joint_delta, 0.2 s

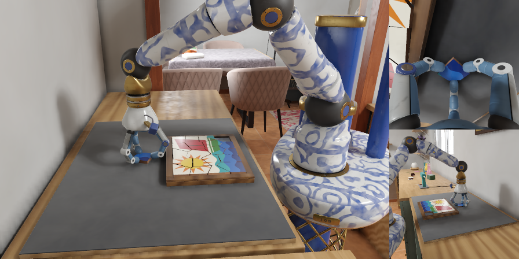R joints 30 38 -47 94 31 61 -18, 288 -431 17, 0 0 -100, 38 -92 0, 38, tips 0 -28 133, 23 13 133, -23 13 133. Torso joints 469. Base. Camera 941 0 407, -85 -37 -37, -39 92 0

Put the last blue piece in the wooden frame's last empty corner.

R500500500500500500500485t500504498i495497496m505497497 B500500500
